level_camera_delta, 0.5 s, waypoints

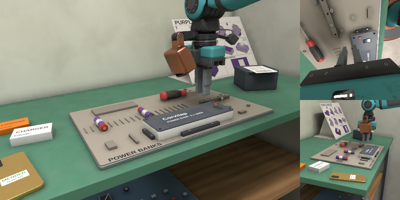R 138 184 619, -1 100 -1, 48 0 -88, 18. Camera 1106, -2 32 95, 100 5 0

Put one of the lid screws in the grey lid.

R543519570501500499500
